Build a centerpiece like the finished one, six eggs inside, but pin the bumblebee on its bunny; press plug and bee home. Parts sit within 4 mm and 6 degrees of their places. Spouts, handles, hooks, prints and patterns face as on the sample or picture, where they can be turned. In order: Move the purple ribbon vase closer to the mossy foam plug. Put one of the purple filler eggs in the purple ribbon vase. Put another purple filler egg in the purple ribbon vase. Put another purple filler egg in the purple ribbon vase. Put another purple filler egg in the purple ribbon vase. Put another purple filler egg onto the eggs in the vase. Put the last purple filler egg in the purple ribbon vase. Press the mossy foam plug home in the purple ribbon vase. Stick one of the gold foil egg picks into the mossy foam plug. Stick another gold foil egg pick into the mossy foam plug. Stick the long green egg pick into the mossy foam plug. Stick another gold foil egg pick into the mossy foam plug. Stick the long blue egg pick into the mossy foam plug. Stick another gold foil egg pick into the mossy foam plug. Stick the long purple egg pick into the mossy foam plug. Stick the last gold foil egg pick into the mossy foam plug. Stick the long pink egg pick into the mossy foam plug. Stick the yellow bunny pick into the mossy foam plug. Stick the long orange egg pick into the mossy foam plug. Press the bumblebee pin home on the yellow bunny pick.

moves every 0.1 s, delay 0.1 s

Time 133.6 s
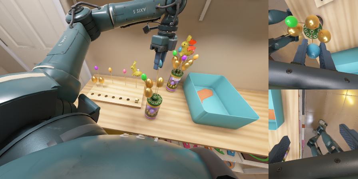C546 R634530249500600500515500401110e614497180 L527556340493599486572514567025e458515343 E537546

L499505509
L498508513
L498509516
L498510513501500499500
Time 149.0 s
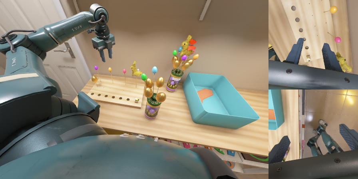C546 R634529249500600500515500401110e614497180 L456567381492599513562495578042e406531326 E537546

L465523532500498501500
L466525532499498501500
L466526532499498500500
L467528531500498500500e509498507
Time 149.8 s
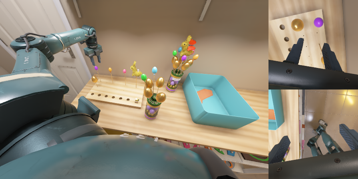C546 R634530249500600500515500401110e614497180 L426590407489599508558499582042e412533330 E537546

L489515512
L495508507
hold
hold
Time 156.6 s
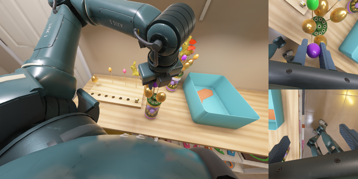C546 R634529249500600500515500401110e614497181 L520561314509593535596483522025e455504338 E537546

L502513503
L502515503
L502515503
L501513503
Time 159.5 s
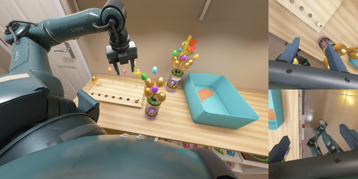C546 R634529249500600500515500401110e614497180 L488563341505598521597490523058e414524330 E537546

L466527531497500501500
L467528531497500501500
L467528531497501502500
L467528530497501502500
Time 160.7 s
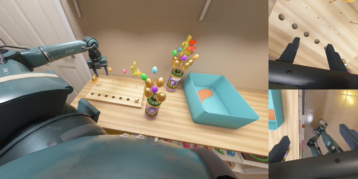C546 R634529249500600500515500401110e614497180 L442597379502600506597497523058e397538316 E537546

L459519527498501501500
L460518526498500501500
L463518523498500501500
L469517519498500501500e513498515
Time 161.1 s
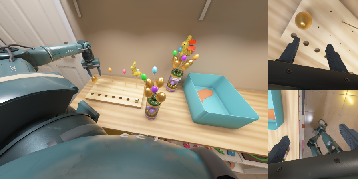C546 R634529249500600500515500401110e614497180 L424605391501600502597499522058e399538319 E537546

Re500498499 L480513513499500501500e512497512
L489509508
L496504504
L498502501
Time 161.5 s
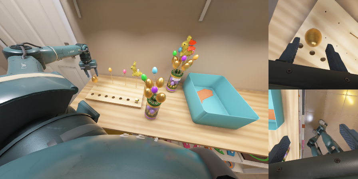C546 R634530249500600500515500401110e614497180 L416611396500600500598500522058e404538324 E537546

hold
hold
L501505500
L502512500
L501521500
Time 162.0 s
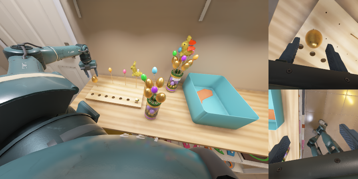C546 R634530249500600500515500401110e614497180 L416612396500600501598500522058e404538324 E537546

L500525500
L500522500
L500515500
L500508500
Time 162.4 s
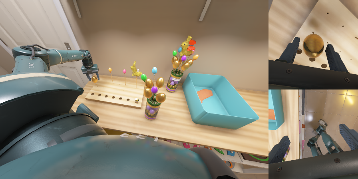C546 R634530249500600500515500401110e614497180 L416622396500600500598500522058e407539327 E537546

hold
L500500500
L500500500500500500483
hold
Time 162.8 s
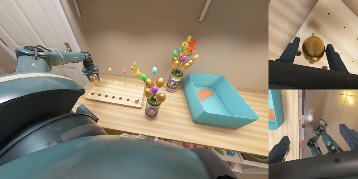C546 R634530249500600500515500401110e614497180 L417624396500600501598500522058e408540327 E537546

hold
hold
hold
hold
L500493500500500500495
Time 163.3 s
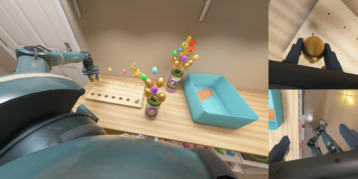C546 R634530249500600500515500401110e614497180 L416624396500600501598500522044e408540327 E537546

L501486500
L501478500
L502473500
L507472496499500500500
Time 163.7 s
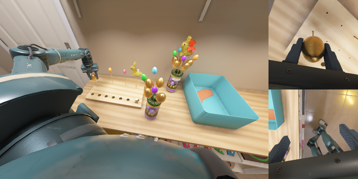C546 R634530249500600500515500401110e614497180 L417617396500600501598500522044e406539326 E537546

L514473492499501501500
L524471486500501502500
L532467482
L536465479500500502500
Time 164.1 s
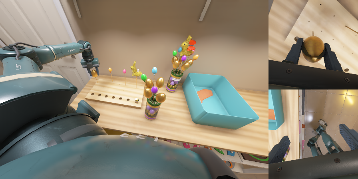C546 R634530249500600500515500401110e614497180 L425604391498600501598502521044e402537322 E537546

L537466479
L539466479500501502500
L540466479
L540466478499501501500
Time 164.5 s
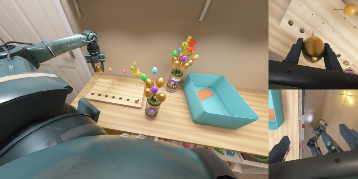C546 R634530249500600500515500401110e614497180 L441589382495600502598505520044e400536320 E537546

L540466478499501501500
L540467478e514489511
L540467478500500501500e516486513
L541467478500500502500e518483514
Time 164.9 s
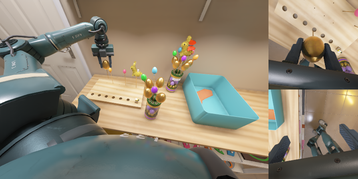C546 R634530249500600500515500401110e614497180 L458574373493600502598506520044e404533324 E537546

L541469477500501502500
L542470477
L542471477499501501500
L543472477500501502500
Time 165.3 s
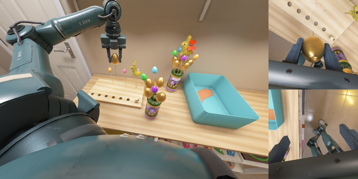C546 R634530249500600500515500401110e614497180 L476560363491600502598509519044e414525331 E537546

L544474477e535476513
L545476476500500502500e537470509
L545478476500501502500e538463503
L546481476e540464500
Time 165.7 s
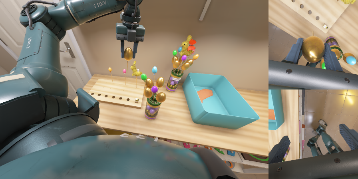C546 R634530249500600500515500401110e614497180 L495549353487599502598512518044e429514336 E537546

L548485475500500501500e543471499
L549491475500500502500
L549496476500501502500
L549504476500502502500
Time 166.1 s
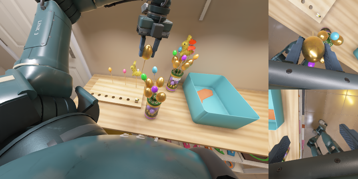C546 R634529249500600500515500401110e614497180 L516544342484599503597515517044e448501336 E537546

L547512476501501502500e549494496
L545522478501501502500e547499495
L541531481500501502500e544507496
L534540485500501502500e537514498
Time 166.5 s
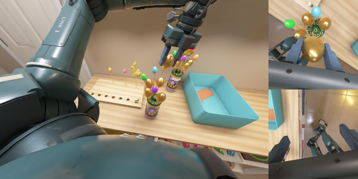C546 R634530249500600500515500401110e614497181 L536550332480598504597519515044e469499335 E537546

L526545488500501502500e531517499
L515544491
L506539495501501501500
L498526499
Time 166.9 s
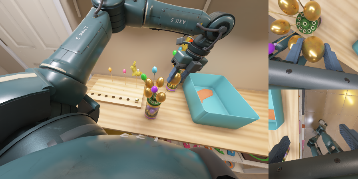C546 R634530249500600500515500401110e614497180 L545569328477597504596522514044e483506335 E537546

L494514501500500501500
L495505501
hold
hold
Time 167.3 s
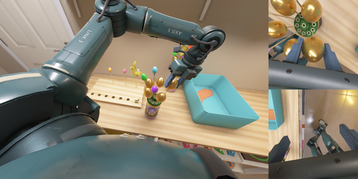C546 R634529249500600500515500401110e614497180 L544574327476597504596523514044e484509336 E537546

hold
L499503500
L497507499501500499500
L497509499
L498509500
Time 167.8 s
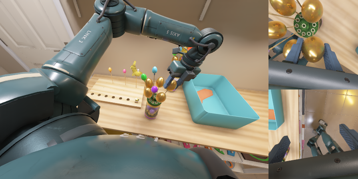C546 R634530249500600500515500401110e614497180 L543576327477597505596522514044e483509336 E537546

L497512501
L496515501
L496515501
L497512501
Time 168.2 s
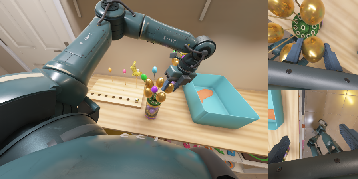C546 R634529249500600500515500401110e614497180 L541582327477597505596522515044e482512337 E537546

hold
L500502500
hold
hold
L500500500500500500510
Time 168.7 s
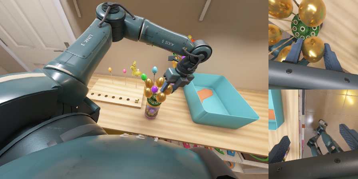C546 R634529249500600500515500401110e614497180 L541584328477597505596522514044e482513338 E537546

L500500500500500500507
hold
hold
L501497500
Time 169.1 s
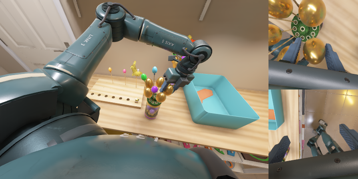C546 R634530249500600500515500401110e614497180 L541584328477597505596522514051e482513338 E537546

L502491499
L504482499
L507472498e503485493
L508467500500500500491
